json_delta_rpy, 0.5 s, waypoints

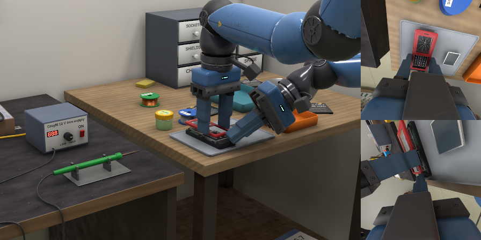R 486 18 32, 48 68 -55, -31 -46 -83, 0. L 541 11 40, 1 1 -100, -26 -97 -1, 46. Base. Camera -62 927 439, 57 -75 -34, -79 -61 2

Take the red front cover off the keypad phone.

{"right": {"position": {"x": 3.0, "y": -0.9, "z": 15.2}, "rotation": {"roll": -2.3, "pitch": 2.0, "yaw": 1.0}, "grip": 0.16}, "left": {"position": {"x": 4.3, "y": 10.0, "z": 55.9}, "rotation": {"roll": 0.0, "pitch": 0.2, "yaw": 0.0}, "grip": 0.37}, "base": {"forward": -0.1, "left": 0.0, "turn_left": 0.0}}
